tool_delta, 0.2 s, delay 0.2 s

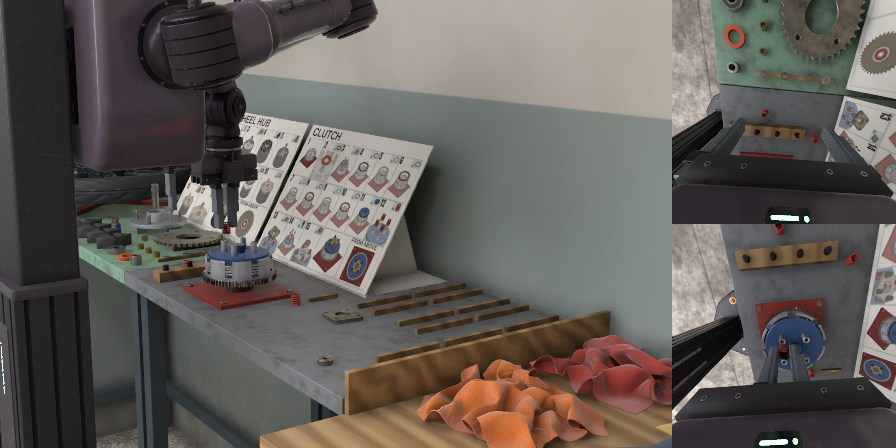R -201 372 1760, 0 100 0, 84 0 55, 15. L -275 374 1970, 0 100 0, 84 0 55, 110. Base. Camera 508, 0 21 98, 100 0 0

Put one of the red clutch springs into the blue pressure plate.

R504497507500500500497 L499500500500500500500 B500500500
